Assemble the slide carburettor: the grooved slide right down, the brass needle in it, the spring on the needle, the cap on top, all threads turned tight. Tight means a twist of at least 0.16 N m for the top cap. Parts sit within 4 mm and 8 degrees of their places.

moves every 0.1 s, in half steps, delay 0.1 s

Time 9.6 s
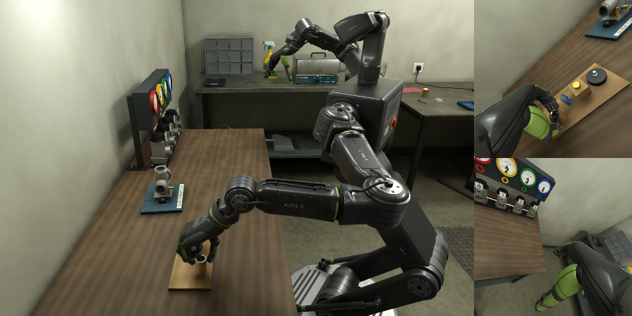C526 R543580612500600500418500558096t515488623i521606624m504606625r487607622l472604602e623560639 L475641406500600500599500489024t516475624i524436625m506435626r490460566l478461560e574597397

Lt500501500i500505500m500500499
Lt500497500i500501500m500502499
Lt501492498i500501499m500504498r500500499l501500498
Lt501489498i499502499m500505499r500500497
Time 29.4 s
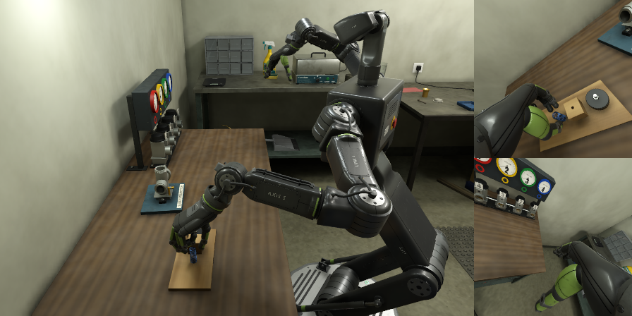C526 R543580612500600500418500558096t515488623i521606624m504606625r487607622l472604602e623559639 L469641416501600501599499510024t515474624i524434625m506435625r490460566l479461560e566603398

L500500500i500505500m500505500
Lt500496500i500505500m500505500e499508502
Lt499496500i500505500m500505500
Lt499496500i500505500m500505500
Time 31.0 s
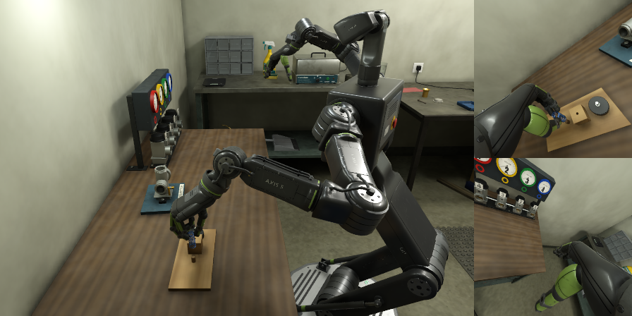C526 R543580612500600500418500558096t515488623i521606624m504606625r487607622l472604602e623560639 L468629418500600501599500510009t515467624i524443626m506443625r490460559l479461554e562601397

L454448603
L453454607
L454456609t500494499r499499499l500499499
L454456609499498502500
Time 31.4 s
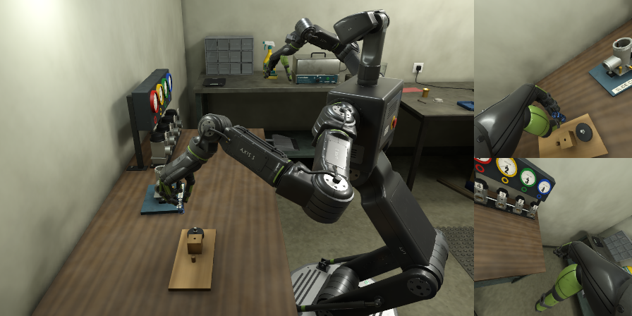C526 R543580612500600500418500558096t515488623i521606624m504606625r487607622l472604602e623559639 L459617439501600501599499510009t516468624i524443626m507444625r490459558l479460553e543594400

L452462609
L452470609
L453482611
L454494609
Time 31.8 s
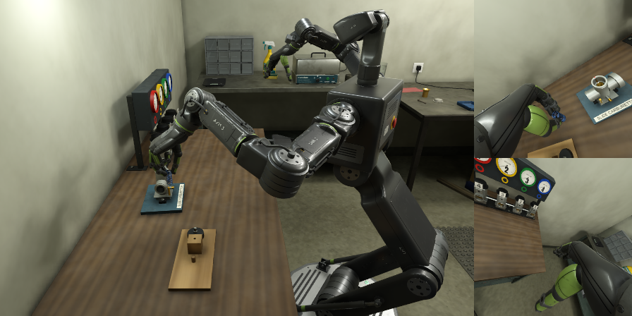C526 R543580612500600500418500558096t515488623i521606624m504606625r487607622l472604602e623559639 L448609463500600500599500511009t515468624i524443626m507444625r490459558l478459552e521585411

L459502600
L465506586
L476504564e461480551
L485502543
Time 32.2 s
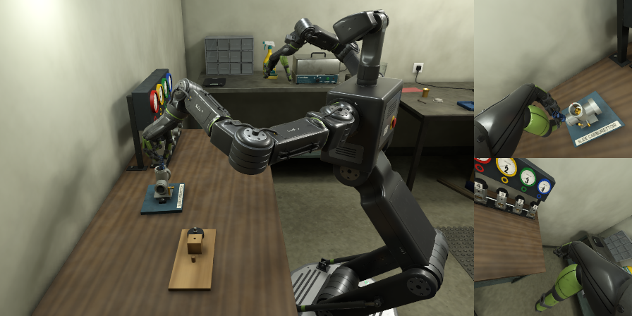C526 R543580613500600500418500558096t515488623i521606624m504606625r487607622l472604602e623559639 L438610485501600500599499511009t515468625i524443626m507444625r490459558l478459552e505579426

L493496523
hold
hold
L502498499
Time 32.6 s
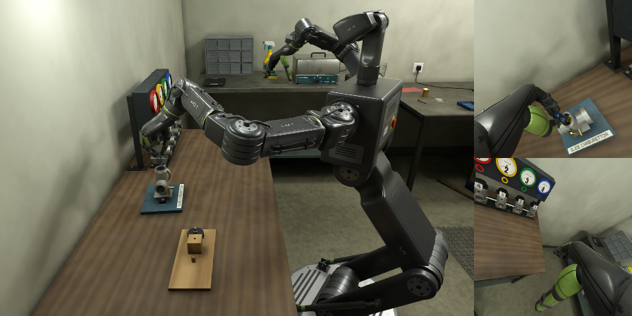C526 R543580613500600500418500558096t515488623i521606624m504606625r487607622l472604602e623559639 L436610491500600501599499511009t515468625i524443626m507444625r490459558l478459552e502577431

Lt500493498r500499499
hold
L504498499
L505498497
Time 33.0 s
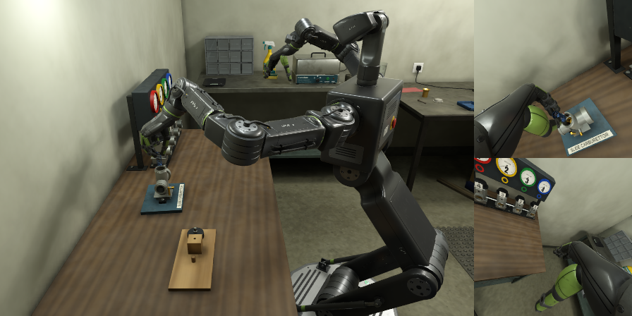C526 R543580612500600500418500558096t515488623i521606624m504606625r487607622l472604602e623559639 L436610491500600501599500511009t515468624i524443626m507444625r490458557l478459552e502577431

hold
hold
hold
L503502503
L503508505
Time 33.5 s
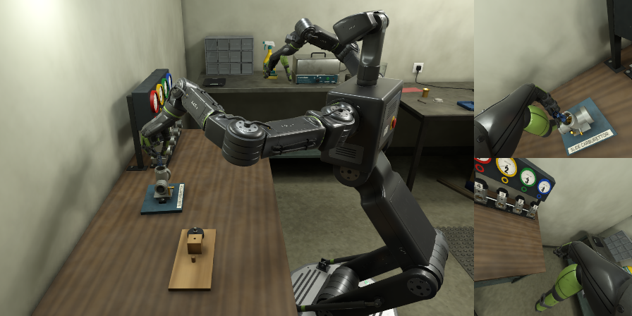C526 R543580612500600500418500558096t515488623i521606624m504606625r487607622l472604602e623559639 L436610491500600501599500511009t515468624i524443626m507444625r490458557l478459552e502577430

L503516503
L504520501
L504520499
L502520499
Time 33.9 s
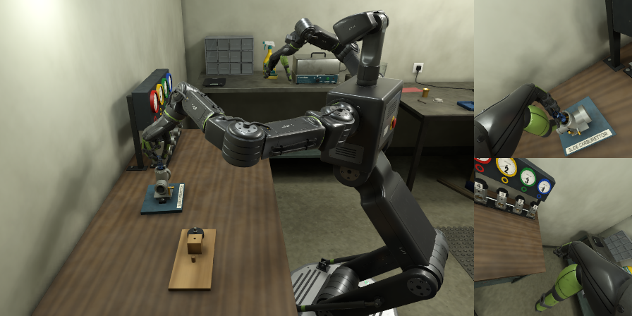C526 R543580613500600500418500558096t515488623i521606624m504606625r487607622l472604602e623560639 L436614492500600501599499511009t515468624i524443626m507444625r490458557l478459552e502578430

L502518501
L502516501
L504512501
L504508499
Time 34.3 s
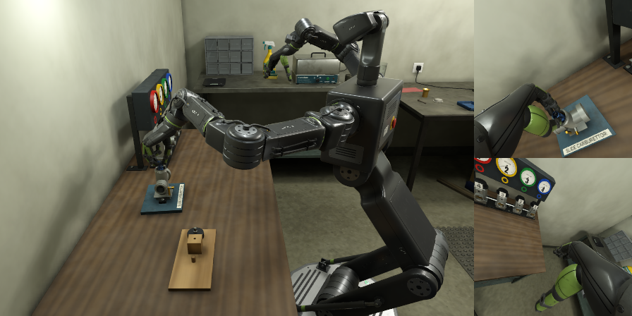C526 R543580612500600500418500558096t515488623i521606624m504606625r487607622l472604602e623559639 L436619492500600501599500511009t515468624i524443626m507444625r490458557l478459552e503580430

L502504499
L502502501
hold
Lt499493498i500504498m499503499
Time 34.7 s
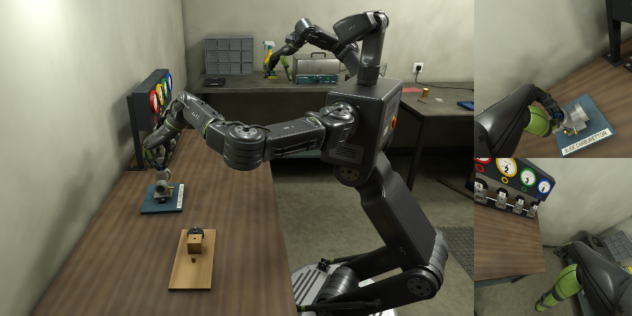C526 R543580612500600500418500558096t515488623i521606624m504606625r487607622l472604602e623559639 L436621491500600501599500511009t515468624i524443626m507444625r490458557l478459552e503580429

hold
hold
Lt500497499i499501500m500502499
L502494501t501500500i500499501m501500500
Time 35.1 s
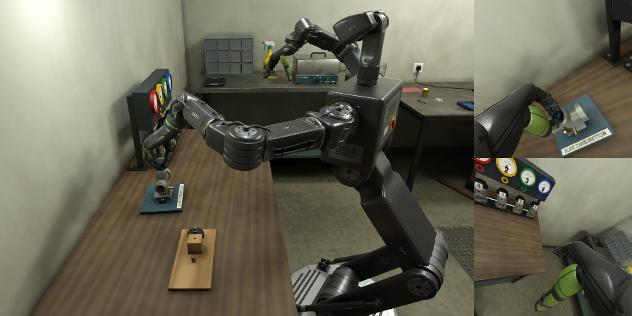C526 R543580612500600500418500558096t515488623i521606624m504606625r487607622l472604602e623559639 L436621492500600501599500511009t514467624i524444625m506443625r490458557l478459552e503580429

Lt501502500i500497500m501498500
L504490499t501504500i500496500m500496500
L505466497t500510500i501488500m500487500r500500502l500500502
L510446488500498500500t500521500i500478500m500478500l501502503
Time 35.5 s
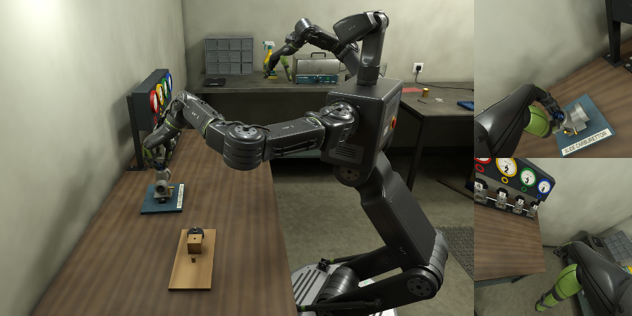C526 R543580613500600500418500558096t515488623i521606624m504606625r487607622l472604602e623560639 L436620492500600501599500511014t515470624i524441625m507441626r490458557l478459552e503580429

L529466459500492500500t500524500i499475500m500474500r500502506l501502503
L550500425500488500500t500516500i499481500r500501504l500501503
L560522406500486500500r500500504
L564532400500484500500r500500502l500500502
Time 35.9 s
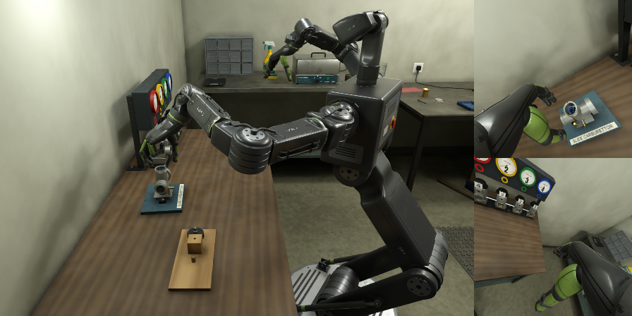C526 R543580613500600500418500558096t515488623i521606624m504606625r487607622l472604602e623559639 L442614483500600501599500516064t515493625i524414626m507414626r490459562l479461556e508581423

L563534402498484499500r500500502
L562534406498484499500r500500502l501500502
L562536406501484498500r500500502e591532449
L559536409501484498500l500500502e591534457
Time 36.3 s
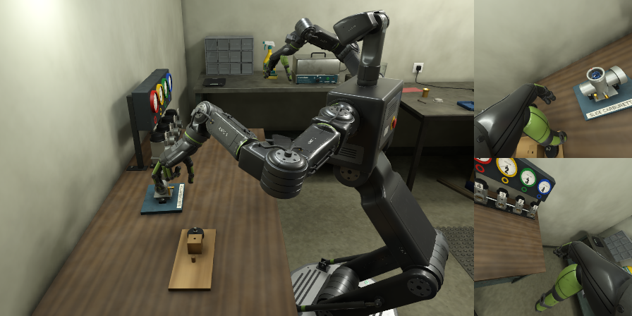C526 R543580612500600500418500558096t515488623i521606624m504606625r487607622l472604602e623560639 L455622460500600500596500528069t515495625i524411626m506412626r490459565l478461558e526587407

L551544424500486500500r500501501l500500501
L540552443498488499500
L529546461498490499500
L518532476500494500500
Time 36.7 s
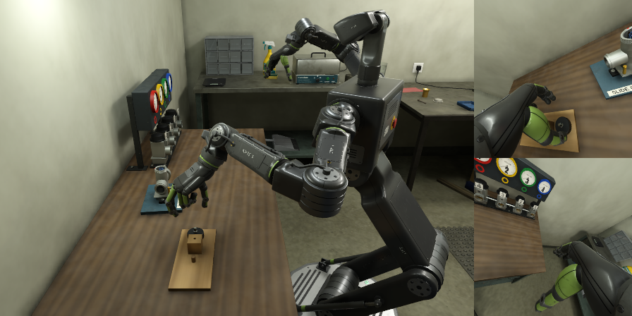C526 R543580612500600500418500558096t515488623i521606624m504606625r487607622l472604602e623559639 L466633443500600501592500538069t515495625i524411626m506412626r490460566l478461559e544592400

L509518490
hold
hold
hold
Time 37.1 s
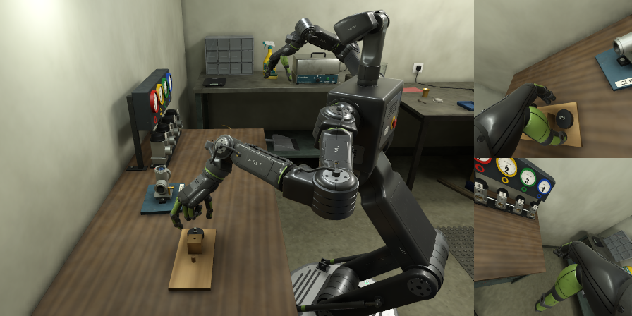C526 R543580612500600500418500558096t515488623i521606624m504606625r487607622l472604602e623559639 L468637440500600501591500541069t515495625i524411626m506412626r490460566l478461559e548592398

hold
hold
L499498502
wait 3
L502512501t500496500i500503500m500505500
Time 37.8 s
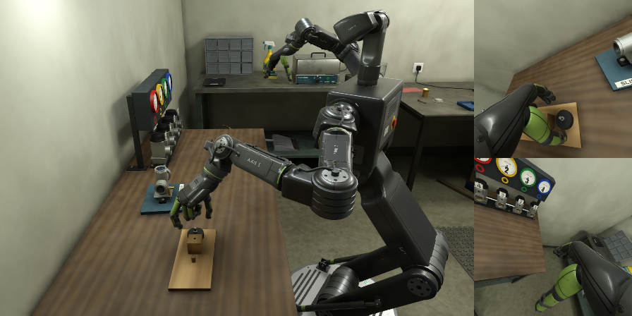C526 R543580612500600500418500558096t515488623i521606624m504606625r487607622l472604602e623559639 L468637440500600501591500541069t515495625i524411626m506412626r490460566l478461559e548592398

L502528501
L502532501t500496500i500504500m500505500
L502530501t500496500i500504500m500505500e502506499
L502526501i500504500m500505500
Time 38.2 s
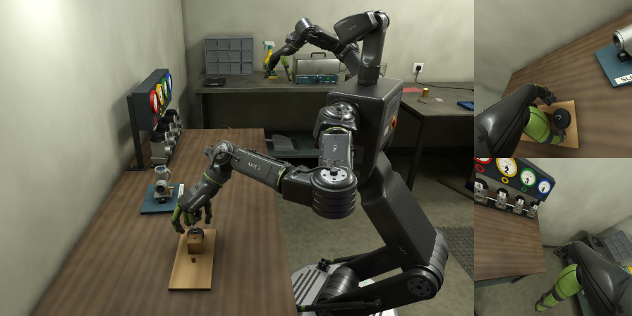C526 R543580612500600500418500558096t515488623i521606624m504606625r487607622l472604602e623559639 L468643440500600501591500541061t515492625i524414626m506416626r490460566l478461559e548592398

L502520501t500496500i500504500m500506500
L502512501t500496500i500505500m500506500
L502508501t500496500m500506500
Lt500496500i500505500m500506500
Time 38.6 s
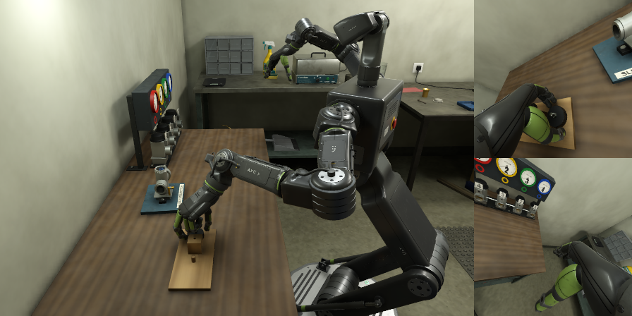C526 R543580612500600500418500558096t515488623i521606624m504606625r487607622l472604602e623560639 L468648440500600501591500541051t515487625i524419626m506423626r490460566l478461559e548592398

Lt500496500i500505500m500506500
Lt500501500i500506500m500500499
Li500506500
Li500506500
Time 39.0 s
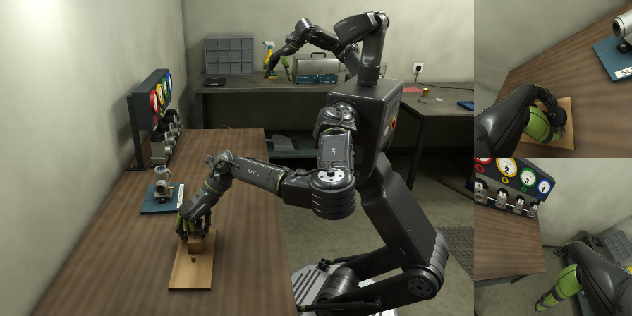C526 R543580612500600500418500558096t515488623i521606624m504606625r487607622l472604602e623560639 L468648440500600501591500541044t515486625i524426626m506427626r490460566l478461559e548592398

Li500506500
Lt500491499i499503499m500503500r500500499
Lt501482497i499506498m500507498r500500497l501500497
Lt502476495i499509497m500509497
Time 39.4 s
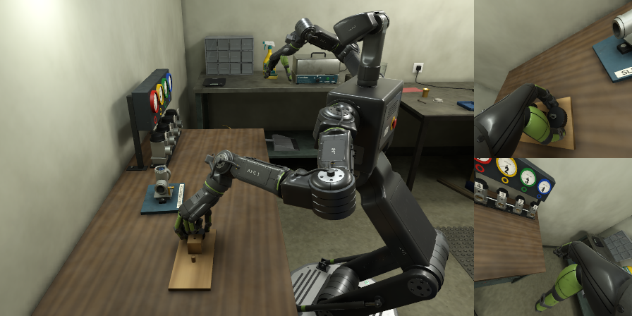C526 R543580612500600500418500558096t515488623i521606624m504606625r487607622l472604602e623560639 L468648440500600501591500541043t515487625i524430626m506427625r490460566l478461559e548592398

Lt501482497i499509498m500507498r500500497
L502494501t501487498i499507498m500506498r500500497l501500498
L502478501r500500497l501500498
L501460502r500500497l500500498
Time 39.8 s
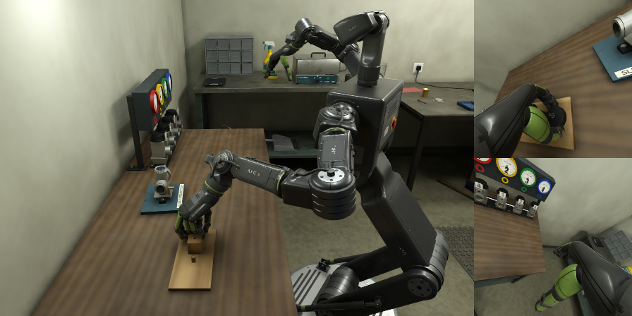C526 R543580612500600500418500558096t515488623i521606624m504606625r487607622l472604602e623560639 L468648440500600501591500541040t515484624i524429625m507428625r490460562l479461556e548592398

L498438508500496500500r500500497l500500498
L491420516500490500500
L479422533498480499500t501485498i499508499r500499498l500499498
L470434551498470499500t501483497m499507498r500499498
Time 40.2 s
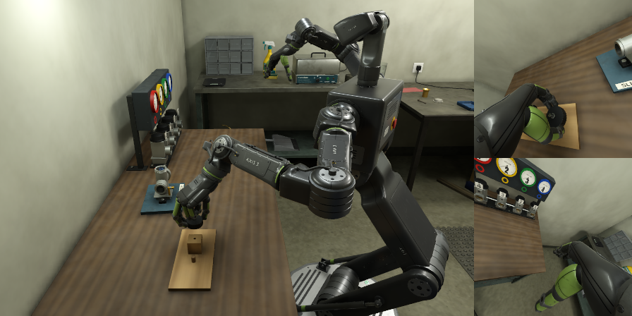C526 R543580612500600500418500558096t515488623i521606624m504606625r487607622l472604602e623560639 L467636441500600501590500544040t515484624i524430625m507428625r490460559l479461554e545592399

L463444560498466499500t502481497i499510498m499508498
L462450562500464500500t502480497m500509498r500499499l500499499
L464452562500464500500
L465454558498464499500t501483497i498509498m500508498r499499499l500499499
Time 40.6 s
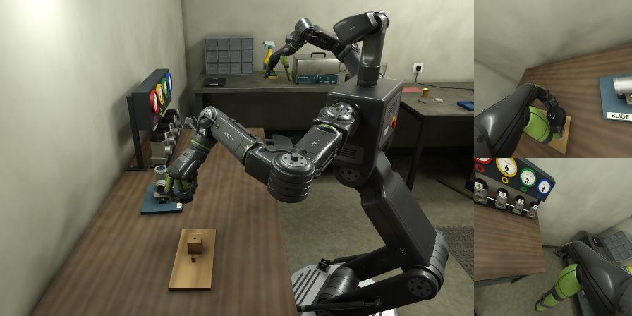C526 R543580612500600500418500558096t515488623i521606624m504606625r487607622l472604602e623560639 L459623453500600501576499565040t515483624i524430625m506428625r490459557l478459552e524587408

L468460555498466501500t501481496i498510497m500509497r499499499e427470568
L471466554499470502500e440460565
L468470555500470500500r500498499e447444570
L463476558500466500500i499510498e451436579
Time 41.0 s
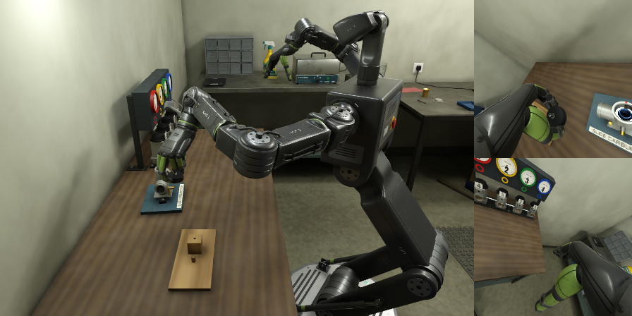C526 R543580612500600500418500558096t515488623i521606624m504606625r487607622l472604602e623560639 L452615466500600500557500582040t515484624i524430625m506428625r490458556l478458551e508579423

L460484561499464502500e454442588
L461494565499464502500e458452596
L464500562499468502500e464466596
L468504555499472502500e473478588
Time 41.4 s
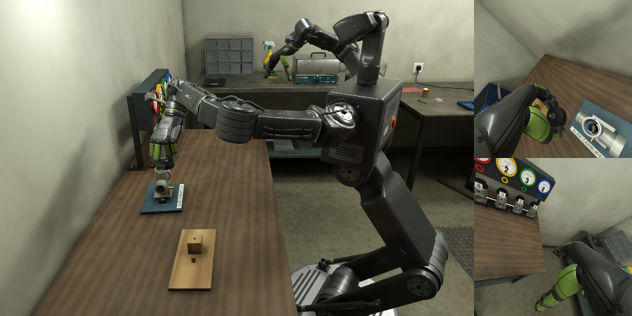C526 R543580613500600500418500558096t515488623i521606624m504606625r487607622l472604602e623559639 L443612479500600500533500594040t515484624i524430625m507428625r490457556l478458551e497567443

L474504542500478500500e481486574
L482500530500484500500e489488557
L490498518501490502500
Lt502484497i498508498m499507498
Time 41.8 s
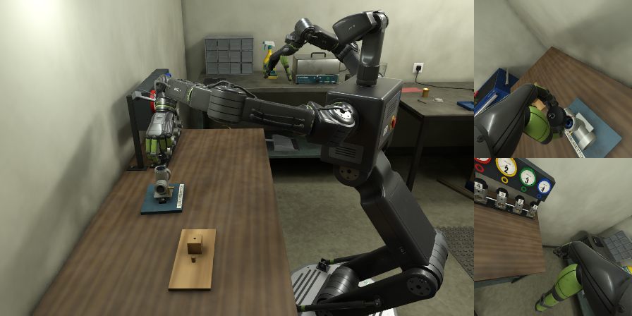C526 R543580613500600500418500558096t515488623i521606624m504606625r487607622l472604602e623559639 L436613490500600500515500599040t515484624i524430625m507428625r490457556l478458551e493563461

Lt502487498i498507498m499506498
hold
hold
Lt500486498
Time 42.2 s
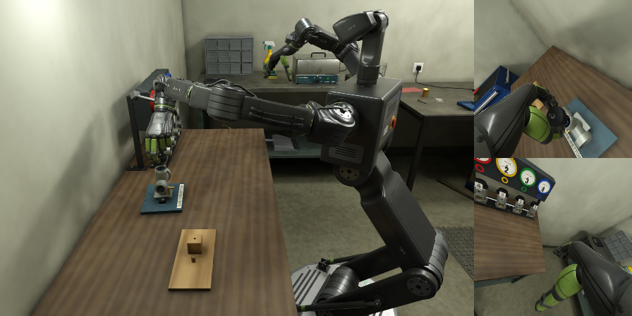C526 R543580612500600500418500558096t515488623i521606624m504606625r487607622l472604602e623559639 L436613490500600501514499599040t516484624i523430625m506428625r490457556l478458551e493563461

hold
L504498499
L505498497
hold
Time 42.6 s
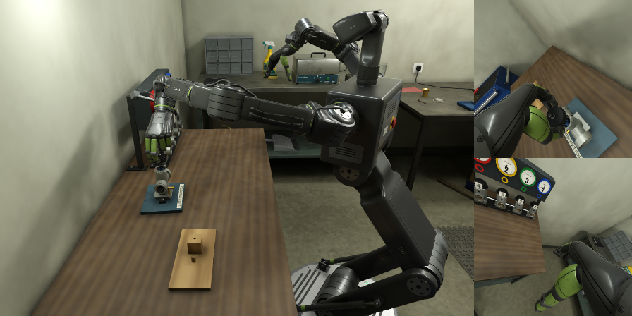C526 R543580613500600500418500558096t515488623i521606624m504606625r487607622l472604602e623559639 L436613490500600501514499599040t516484624i523430625m506428624r490457556l478458551e493563460

hold
L502500501
L501508504
L502518507
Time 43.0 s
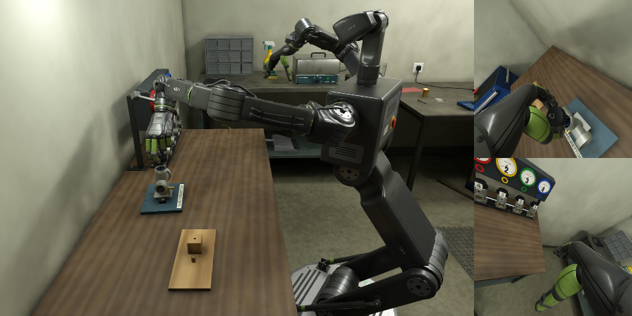C526 R543580613500600500418500558096t515488623i521606624m504606625r487607622l472604602e623559639 L436613490500600501514499599040t516484624i523430625m506428624r490457556l478458551e493563460

L503522505
L501522502
L502518499
L502514499
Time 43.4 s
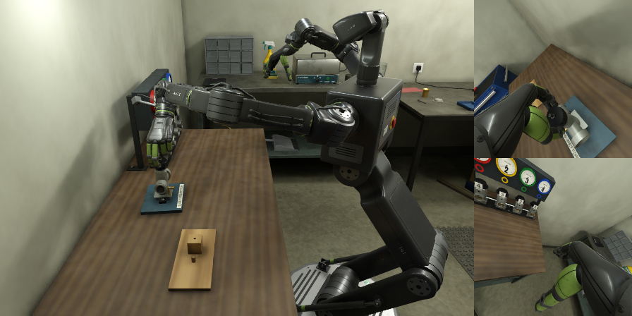C526 R543580613500600500418500558096t515488623i521606624m504606625r487607622l472604602e623559639 L436618491500600501514500599040t516484624i523430625m506428624r490457556l478458551e492565461

L502510499500500500500t499486498i500507499
L502506501
L502504501
L502504499
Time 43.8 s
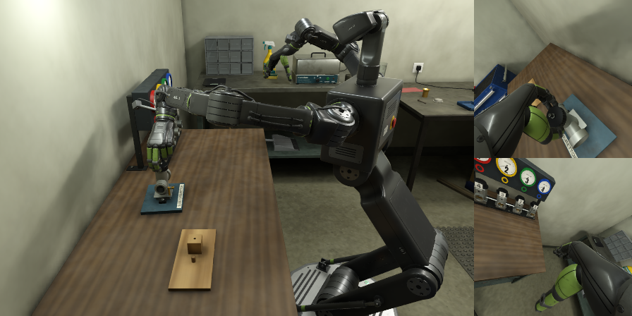C526 R543580613500600500418500558096t515488623i521606624m504606625r487607622l472604602e623559639 L436621491500600500514500599040t514484624i524430625m506428625r490457556l478458551e492566461

hold
L504498499
Lt501485498m501507498
hold
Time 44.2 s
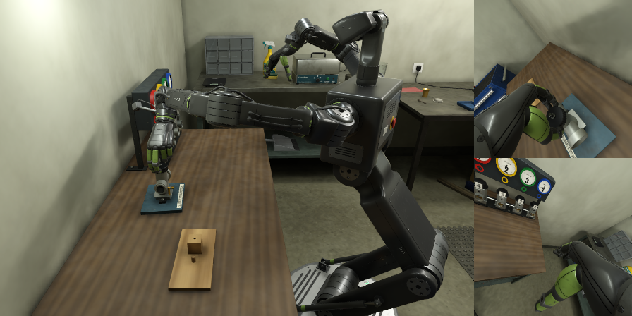C526 R543580613500600500418500558096t515488623i521606624m504606625r487607622l472604602e623559639 L436622491500600501514499599040t514484624i524430625m506428625r490457556l478458551e492567461

L504496499500502500500t502482497i498509498m500508498
L504496501500514500500t501480497i498510498m499509498
L502498501500528500500
L502500501500548500500m500509497
L504502501500566500500t500484497i499509498m500508497
